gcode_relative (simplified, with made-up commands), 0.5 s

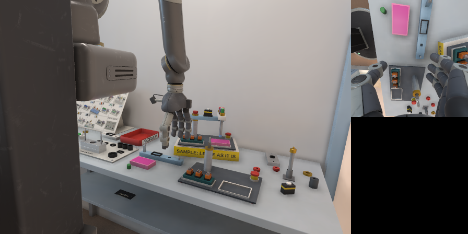R 486 -104 129, 3 -1 -100, 98 -20 3, 106, tips 0 -71 176, 30 60 178, 0 59 178, -30 60 178. Base. Camera -300 -292 385, 95 23 -21, 24 -97 4

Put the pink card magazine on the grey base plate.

G91 G1 X-6.8 Y103.4 Z-47.0 A-0.2 B-0.3 C-2.3 S78.0
M100 (thumb) 0.0 15.3 0.4
M100 (index) 0.0 -8.2 -0.1
M100 (middle) 0.0 -6.2 0.0
M100 (ring) 0.0 -8.1 -0.1
